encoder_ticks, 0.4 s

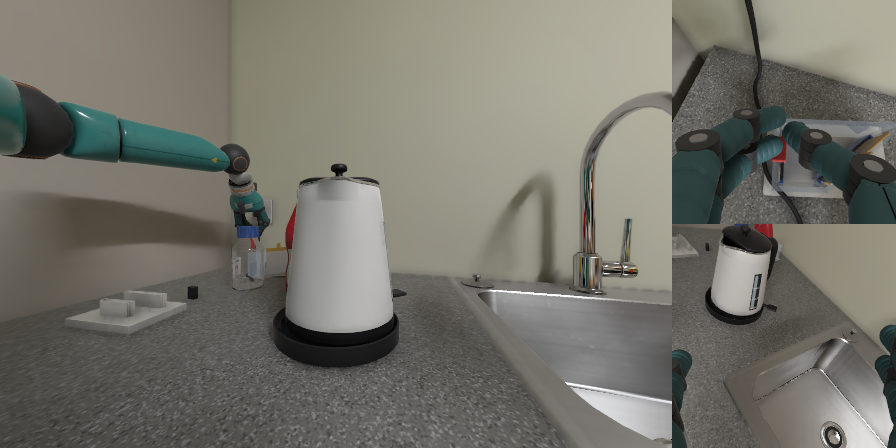R joints 61 61 -5 121 106 -70 65, 404 -91 295, 27 87 -42, 93 -12 36, 126, tips 0 -75 146, 12 74 147, -12 74 147. L joints 31 101 -20 77 -107 62 -47, 475 731 130, 45 47 -76, 70 -71 -3, 0, tips 0 8 146, 12 -7 147, -12 -8 147. Torso joints 479. Base. Head 46 0. Camera 171 65 154, 70 72 0, 72 -70 0
2745,2741,1989,3430,3255,1254,2787,126,0,-75,146,12,74,147,-12,74,147,2405,3194,1817,2926,830,2759,1511,0,0,8,146,12,-7,147,-12,-8,147,479,0,0,2048,2570,2049

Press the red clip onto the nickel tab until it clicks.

2749,2740,1986,3428,3253,1254,2788,126,0,-75,146,12,74,147,-12,74,147,2381,3191,1811,2927,827,2730,1522,0,0,-18,131,12,15,136,-12,13,137,479,0,0,2048,2570,2049
